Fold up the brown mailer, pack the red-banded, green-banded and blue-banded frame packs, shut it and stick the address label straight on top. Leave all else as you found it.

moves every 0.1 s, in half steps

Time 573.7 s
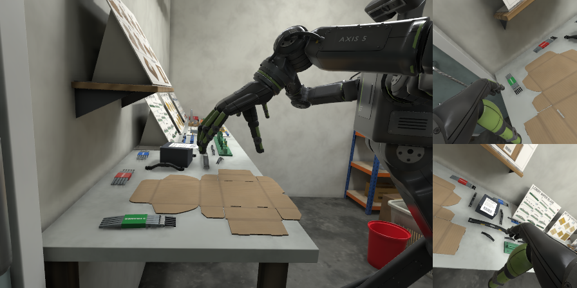C510 R539520524501600500404501528096t515488623i521606624m504606625r487607622l472604602e603501575 L509528387501600508600499504096t515512623i521394624m504394625r487393622l472396602e588485331

L490564530502500488500e458606524
L489556553499504489500e445596539
L487548570497508491500e436584553
L486540586494514492500e431576563
L489528596492516493500e428562571
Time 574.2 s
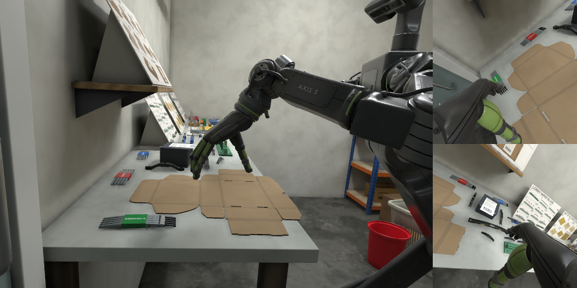C510 R539520524501600500404501528096t515488623i521606624m504606625r487607622l472604602e603501575 L506543402512599506599488499096t515512623i521394624m504394625r487393622l472396602e574510342

L492514601489518496500e428546577
L494502601487518500500e431532580
L496494600485520501500e435520582
L498486594484520503500e439510581
L501478587485518506500e448500575
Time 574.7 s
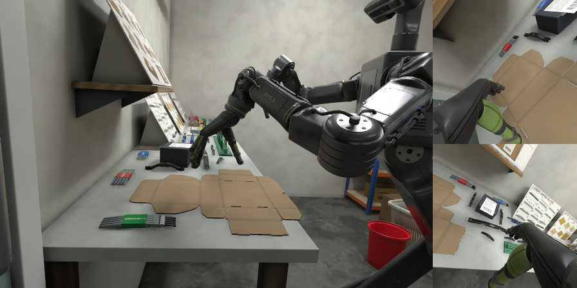C510 R539521524501600500404501528096t515488623i521606624m504606625r487607622l472604602e603501575 L504544428512599491598486483096t515512623i521394624m504394625r487393622l472396602e556518364

L503476575485514506500e456494570
L506474565485514508500e462490563
L505478554487512508500e470490553
L506480544491508508500e477490543
L504482531494506504500
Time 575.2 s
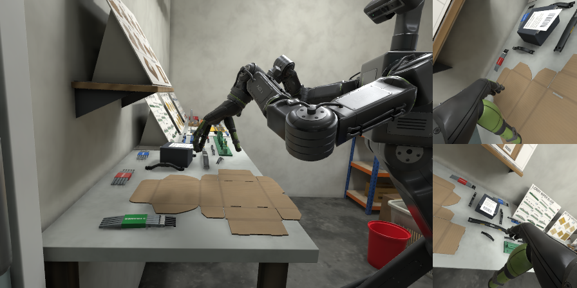C510 R539521524501600500404501528096t515488623i521606624m504606625r487607622l472604602e603501575 L504538445504597478596490473096t515512623i521394624m504394625r487393622l472396602e546516379

L504488518495504503500
L504494508497502501500
hold
hold
hold
hold
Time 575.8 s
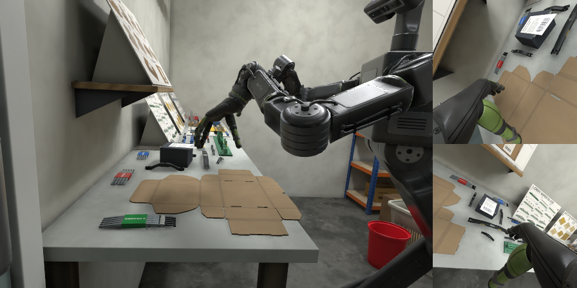C510 R539521524501600500404501528096t515488623i521606624m504606625r487607622l472604602e603501575 L504537447503597476595490472096t515512623i521394624m504394625r487393622l472396602e545515382

hold
L503496497
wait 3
R503498499
R502500494496500501500
R502506488492500499500
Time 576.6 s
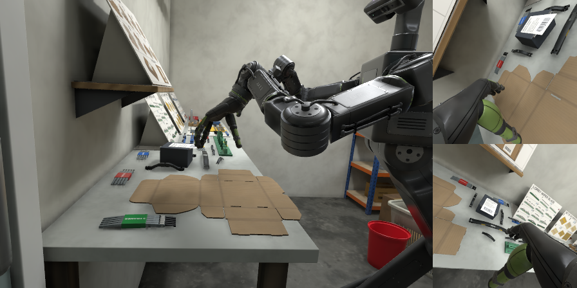C510 R539521523501600498404502528096t515488623i521606624m504606625r487607622l472604602e603501575 L505537447503597476595490472096t515512623i521394624m504394625r487393622l472396602e545515382

R502510480486502497500e503502503
R502514473480502498500e505498504
R503516465473504498500e507502504
R506518458468506496500e509508505
R507520452461508491500e508508503 L502498501
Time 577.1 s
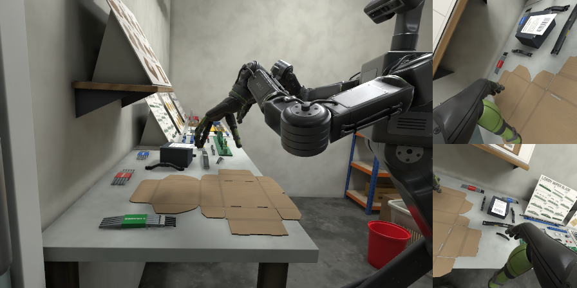C510 R539526513504596474406512530096t515488623i521606624m504606625r487607622l472604602e605502576 L505537447503597476595490472096t515512623i521394624m504394625r487393622l472396602e545515382

R510520444453510489500e509508503
R511516441449514487500e513510506
R514512437442518483500e515508507
R515508435436522477500e516510508
R513500435432526471500e513510504
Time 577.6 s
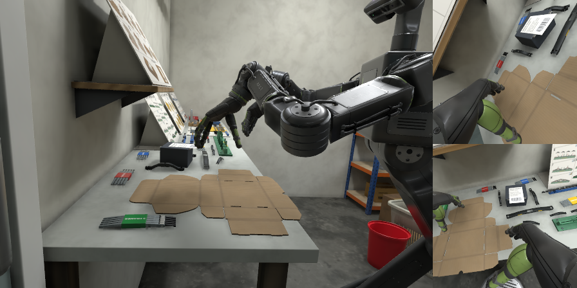C510 R542529494510568428416544531096t515488623i521606624m504606625r487607622l472604602e608504577 L505537447503597476595490472096t515512623i521394624m504394625r487393622l472396602e545515382

R510492438427532465500e513508504
R507484447425536460500e520510509
R500478456422540455500e519514506
R490472467418544448500e517510506
R478466482414550442500e517508506 L503498499
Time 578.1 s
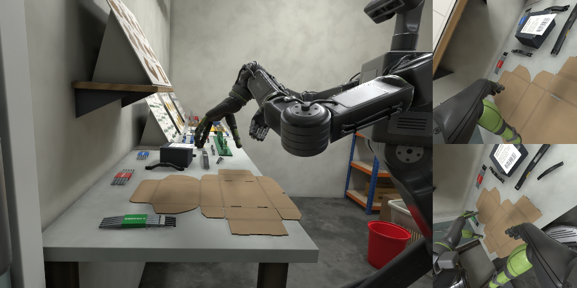C510 R541521481490501401454588506096t515488623i521606624m504606625r487607622l472604602e613507579 L505537447503597476595490472096t515512623i521394624m504394625r487393622l472396602e545515382

R467460498411554437500e519510506
R458460513408554436500e516512503
R446456530404554434500e510508501
R437456544402552434500e504508499
R431454555399552437500
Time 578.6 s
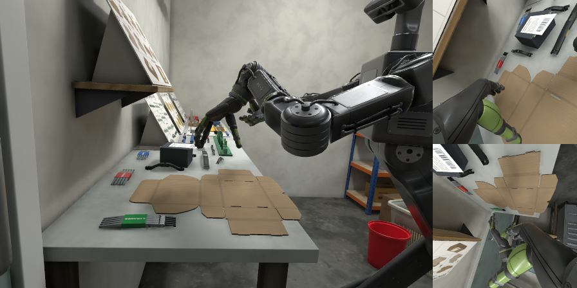C510 R523508491429452447496577436096t515488623i521606624m504606625r487607622l472604602e616509580 L505537447503597476595490472096t515512623i521394624m504394625r487393622l472396602e545515382

R428454565396550438500
R429454569391548441500
R434460571389546446500e477510486
R441468571387544448500e472510482
R452478562389540453500e468506481
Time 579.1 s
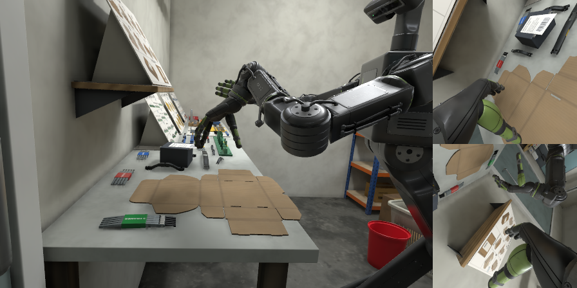C510 R504500513404488524477490403096t515488623i521606624m504606625r487607622l472604602e612510578 L505537447503597476595490472096t515512623i521394624m504394625r487393622l472396602e545515382

R462492553391540453500e465504478
R474506542397538453500e467504479
R485518533401538455500e466502476
R496530524411538456500e469500479
R506538519422538455500e471500480
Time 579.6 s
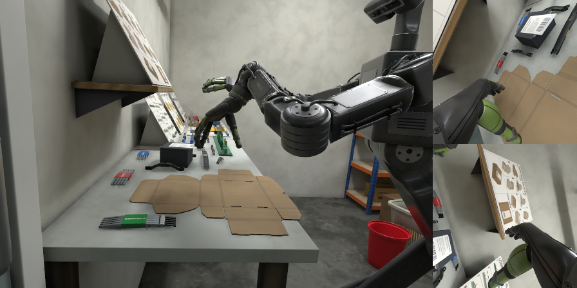C510 R499508524427559536432441457096t515488623i521606624m504606625r487607622l472604602e603511572 L505537447503597476595490472096t515512623i521394624m504394625r487393622l472396602e545515382

R515546518435538453500e475500481
R523552520450538454500e478500482
R530552525462536456500e484500486
R537552529473534455500
R541550530481530456500
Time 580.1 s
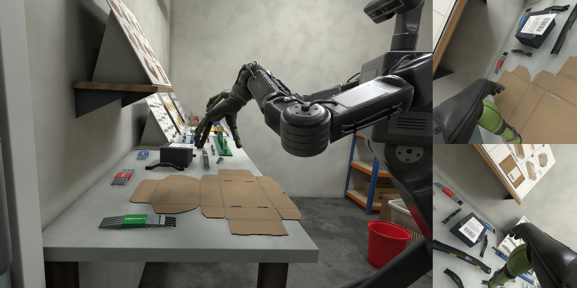C510 R508524530471593523405469506096t515488623i521606624m504606625r487607622l472604602e598511569 L505537447503597476595490472096t515512623i521394624m504394625r487393622l472396602e545515382

R541546530489526458500
R541540530492522461500
R542532526495518465500
R541528524498514468500
R535522520499512472500e496506494
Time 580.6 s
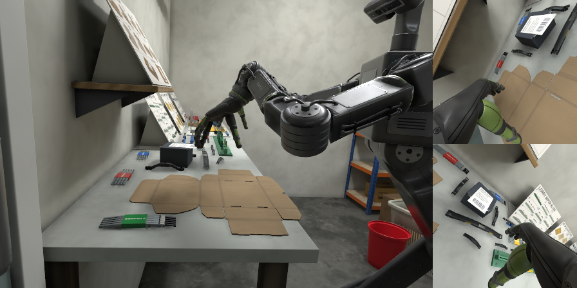C510 R521535537507598519403502524096t515488623i521606624m504606625r487607622l472604602e598510568 L505537447503597476595490472096t515512623i521394624m504394625r487393622l472396602e545515382

R528516516499508478500
R522510509499506483500
R516504508500504487500
R509502503
hold
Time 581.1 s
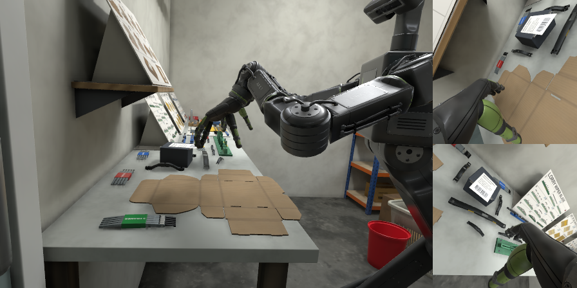C510 R525537539519596518405514528096t515488623i521606624m504606625r487607622l472604602e597511568 L505537447503597476595490472096t515512623i521394624m504394625r487393622l472396602e545515382

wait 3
R503496499
R504494499
hold
R503498499
hold
hold
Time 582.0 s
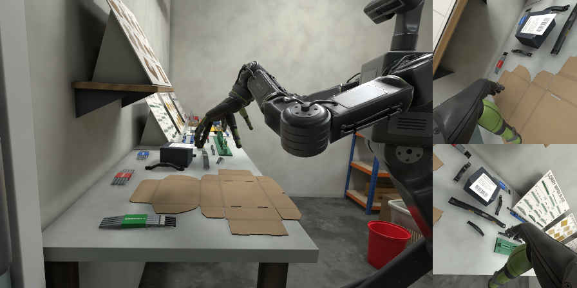C510 R525537539519597518405514528096t515488623i521606624m504606625r487607622l472604602e597511568 L505537447503597476595490472096t515512623i521394624m504394625r487393622l472396602e545515382

B499500502
B496501512
B490503528
R505496497500500500500 B484505545
R506494494 B479506558
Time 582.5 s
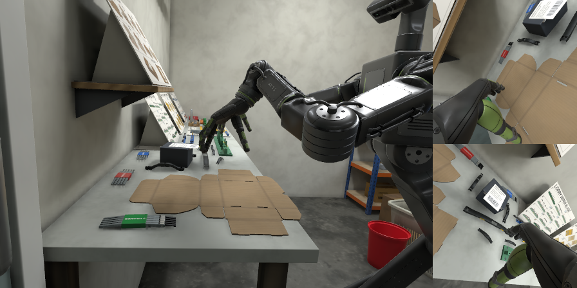C510 R522537525518597519403514519096t515488623i521606624m504606625r487607622l472604602e592511562 L510537431505597476598490481096t515512623i521394624m504394625r487393622l472396602e554515373

B476507564
B476507564
B478506560
B482505550
B488504536
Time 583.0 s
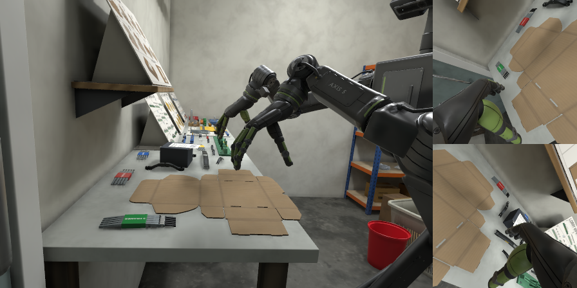C510 R521537491513596523401514497096t515488623i521606624m504606625r487607622l472604602e580511542 L530537397510597478600490503096t515512623i521394624m504394625r487393622l472396602e586515349

B494502517
hold
hold
hold
hold
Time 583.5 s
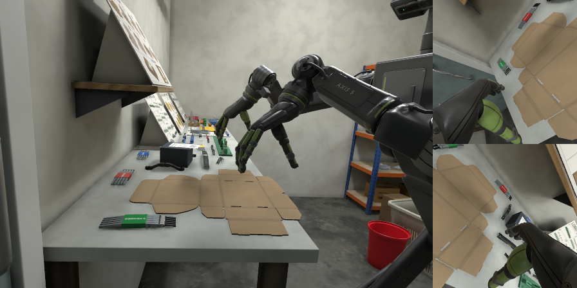C510 R520537489513596523401514496096t515488623i521606624m504606625r487607622l472604602e579511539 L531537395511597478599490504096t515512623i521394624m504394625r487393622l472396602e590515347

hold
hold
hold
hold
R476526496t500508501i500493501m500492500r500492500l500494503 L478526497
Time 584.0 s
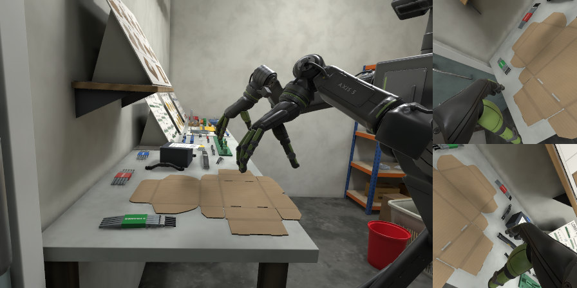C510 R520537489512597523401514496096t515488623i521605624m504606625r487606622l472604602e579511539 L530537395510597478599490504096t515512623i521394624m504394625r487393622l472396602e590515347

R454554493t500512501i500488501m500488500r500488500l500491505 L456554494
R448570491500498500500t500514501i500486501m500488500r500488500 L450570492
R454572493t500512500i500489500m500488500r500488500l501494503 L458572492
R472578497t500512500i500489500m500488500r500488500l501491503 L476578496
R490576499t500505500i500499500m500499500r500494500 L492578499
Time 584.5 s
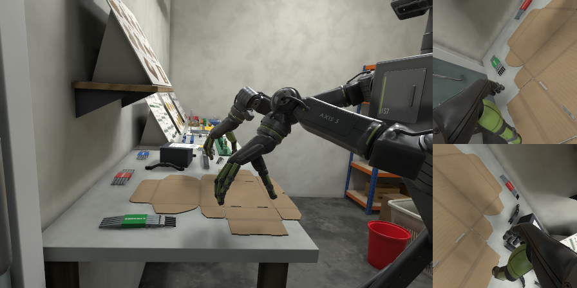C510 R509558487513596523401515495061t515509624i521585626m504586625r488586622l473589609e578517533 L520557393511597478599490505096t515512623i521394624m504394625r487393622l472396602e591521350

R500548500t501518499i500492500m500496500r500495500l500493501 L500548500
Rt500505500i500497500m500498500l499498499 L502514501
Rt501518497i500489499m500492499
Rt499493500i500501500m500497500l499503499
R500500500i500502500l500501499 L502500501
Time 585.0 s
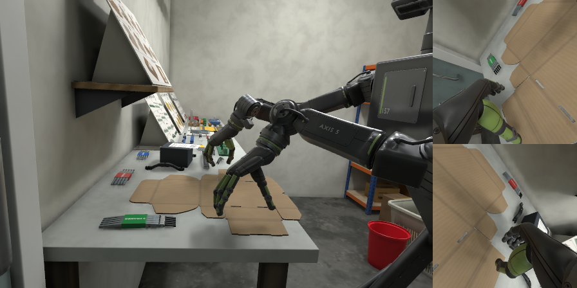C510 R509562487512597523401514495047t515519624i521579626m504581625r488583622l472586610e580520533 L520561393511597478599490505096t515512623i521394624m504394625r487393622l472396602e593524350

R502508501t499489501 L503508499
R503518499 L501518496
R502524501 L501524496
R502524501 L501524498
R504516501 L503516499
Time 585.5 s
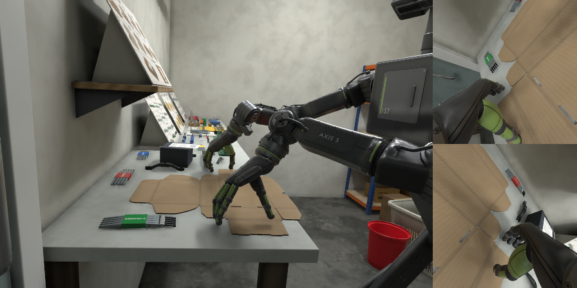C510 R508567487512597523401514495055t515512624i521581626m504582625r488583622l473584609e580522532 L519567393511597478599490505096t515512623i521394624m504394625r487393622l472396602e594526351

R504506501 L503506499
R504502501 L503502499
R502504501 L503504499
R502504501
R504504501
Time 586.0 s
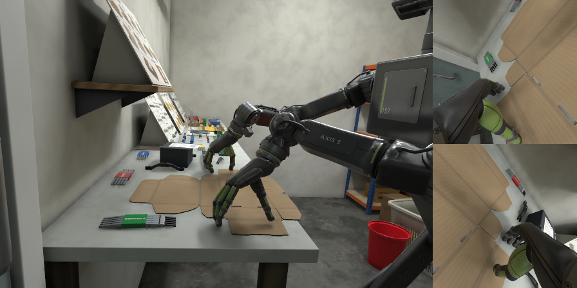C510 R509568487512597523401513495055t515512624i521581625m504582625r488583622l473584609e581523532 L519568392510597478600491504096t515512623i521394624m504394625r487393622l472396602e594526350

hold
hold
R507504492 L506502508
R514504484i501501500 L511502516
R519504481501500498500 L516502520
R523504489 L522502518
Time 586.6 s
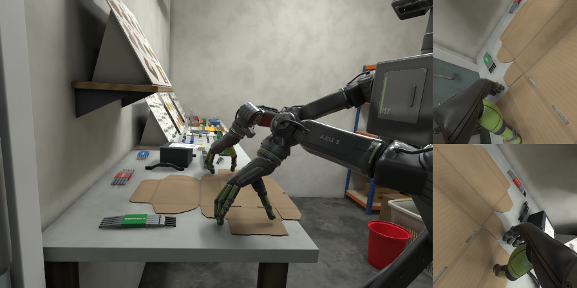C510 R510568485511597523401513495056t515512624i520583625m504582625r488583622l473584609e581524532 L521568395510597478600491505096t515512623i521394624m503393625r487393622l472396602e594527351

R527504494 L526502511
R530504499i501498500 L528502505
R531504502 L529502501m501502501
R529504501 L527502501i501502501
R520504502i501496500 L519502500
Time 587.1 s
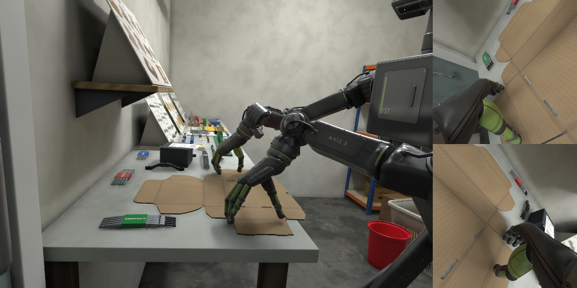C510 R517568484511597523401512495056t515512624i521584625m504582625r488583622l473584609e583525534 L527568396509597478600491505096t515512623i521393624m504392625r487393622l472396602e597528350

Lm501503501
Ri500496501
Ri500496501 Lm501504501
B499500500
Ri500496500 B491500501
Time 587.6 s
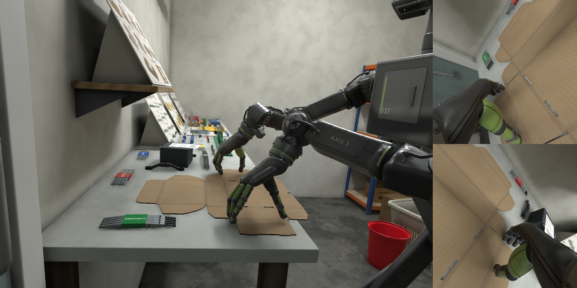C510 R517568484511597523401512495056t515512624i521583626m504582625r488583622l473584609e584525535 L528568396509597478600492505096t515512623i521394624m504392625r487393622l472396602e597528349

B479500501
Li500502501m500506501 B472500502
R518506502i501494500 B477500502
Lm500505500 B488502501
Lm500499499 B495509500
